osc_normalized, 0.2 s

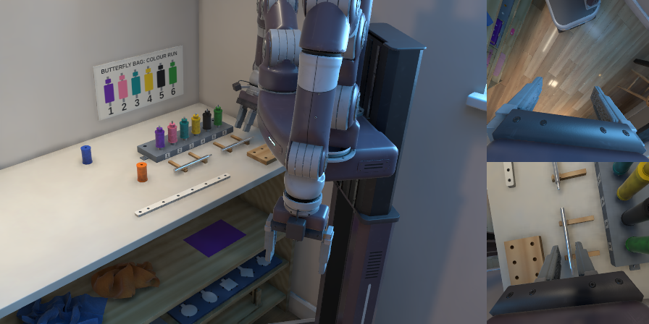R 87 -545 874, 35 23 -91, 57 -82 1, 30. L 181 402 1039, 0 -1 -100, -87 50 0, 94. Base. Camera 471 1184 1704, -19 -85 -48, -98 20 4

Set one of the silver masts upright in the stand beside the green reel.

[-0.004, 0.008, -0.056, 0.000, -0.004, -0.008, 0.36, 0.000, 0.000, 0.000, 0.000, 0.000, 0.000, -1.00, 0.000, 0.000, 0.000]
